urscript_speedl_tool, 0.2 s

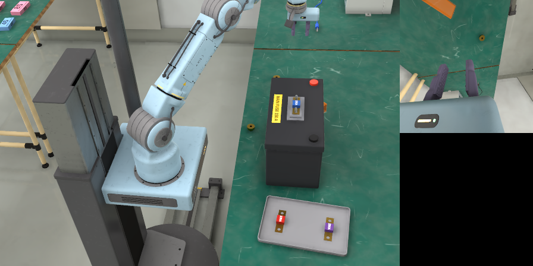R 253 957 1548, 0 100 0, -99 0 17, 36. Base. Camera 1222, -6 67 74, 100 9 0

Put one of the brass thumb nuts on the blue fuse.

speedl(in_tool([-0.026, 0.032, 0.087, 0.00, 0.00, 0.00]), a=5)
rq_move(128)
set_base([0.000, 0.002, 0.00])
